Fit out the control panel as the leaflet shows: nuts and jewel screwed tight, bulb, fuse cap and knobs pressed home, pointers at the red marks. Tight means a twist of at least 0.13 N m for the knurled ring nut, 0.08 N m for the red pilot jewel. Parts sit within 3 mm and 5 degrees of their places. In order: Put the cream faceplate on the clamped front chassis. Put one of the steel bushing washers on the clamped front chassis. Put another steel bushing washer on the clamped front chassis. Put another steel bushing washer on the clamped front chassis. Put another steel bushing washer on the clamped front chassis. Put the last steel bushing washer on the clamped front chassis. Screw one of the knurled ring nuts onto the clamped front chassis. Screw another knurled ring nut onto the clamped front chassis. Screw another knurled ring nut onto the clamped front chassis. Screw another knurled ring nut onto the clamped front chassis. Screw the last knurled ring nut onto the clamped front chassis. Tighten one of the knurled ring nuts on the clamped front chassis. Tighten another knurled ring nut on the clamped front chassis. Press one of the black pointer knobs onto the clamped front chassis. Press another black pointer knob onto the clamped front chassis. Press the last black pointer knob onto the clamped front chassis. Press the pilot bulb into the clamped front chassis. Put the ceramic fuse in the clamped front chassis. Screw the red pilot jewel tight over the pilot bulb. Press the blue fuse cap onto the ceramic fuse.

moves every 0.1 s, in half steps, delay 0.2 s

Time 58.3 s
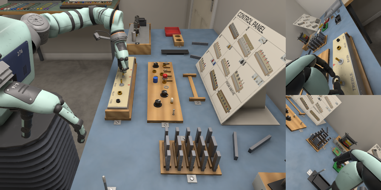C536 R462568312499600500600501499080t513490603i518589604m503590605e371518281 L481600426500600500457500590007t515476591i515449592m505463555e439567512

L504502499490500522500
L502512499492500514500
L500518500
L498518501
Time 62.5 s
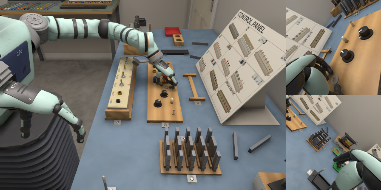C536 R461568312500600500600500499080t513490603i518589604m503590605e371518281 L524617421505600497415505552016t514481590i514441592m505463562e455578491

Lt501497500i501505500
Li501505500
Lt500497501i500505500
Lt500500501i500501500
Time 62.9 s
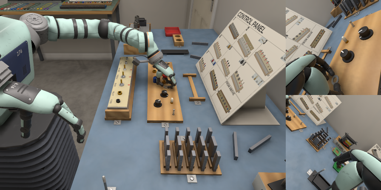C536 R461568312500600500600500499080t513490603i518589604m503590605e371518281 L524617421505600497415505552010t514478590i515447592m505463562e455578491

Lt500498500i500502499
Lt501497499i501503498m500500497
hold
Lt501497499i501505498
L500500500m500500497
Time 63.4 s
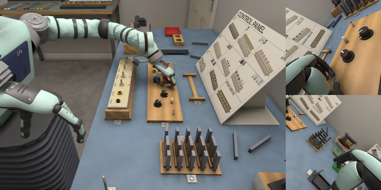C536 R461568312500600500600500499080t513490603i518589604m503590605e371518281 L524617421505600497415506552008t514476590i515449592m505463561e455578491

hold
L498496501
L498494501m500500497
L498490501
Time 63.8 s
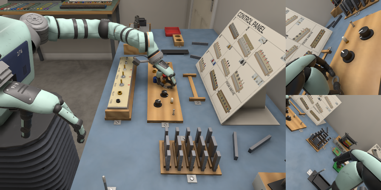C536 R462568312500600500600501499080t513490603i518589604m503590605e371518281 L525617421505600497415506552007t514476590i515448592m505463557e455578491

L498486501
L498472501
L493458502500502500500
L474442511501506502500
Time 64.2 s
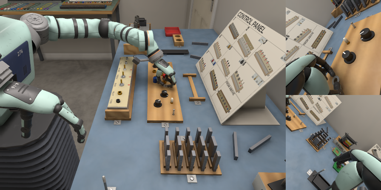C536 R462568312500600500600500499080t513490603i518589604m503590605e370518281 L525615421505600497415506552008t515476591i515449592m505463555e455577491

L450432523501512502500
L421440536501518502500t500496498i501505498m500499500
L399460546501524502500
L389480554503528505500
